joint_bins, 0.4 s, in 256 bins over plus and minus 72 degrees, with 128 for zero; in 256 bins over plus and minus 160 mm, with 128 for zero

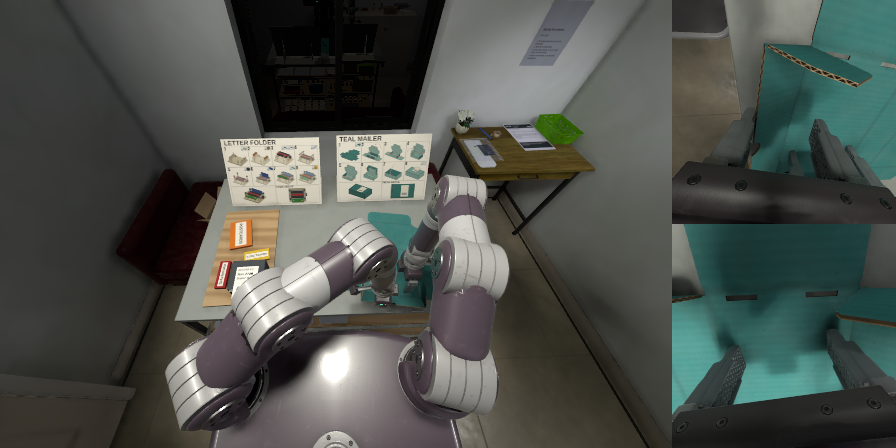R joints 15 56 24 96 1 5 -105, 398 -277 15, 0 0 -100, -100 1 0, 91. L joints -56 54 24 87 -55 3 12, 322 -177 47, 17 -17 -97, 97 -13 20, 60. Torso joints 848. Base. Camera 12 -3 866, 61 -2 -79, -4 -100 0

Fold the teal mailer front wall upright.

128 128 128 128 128 128 128 247 128 131 122 130 145 129 111 135 128 128 128 128
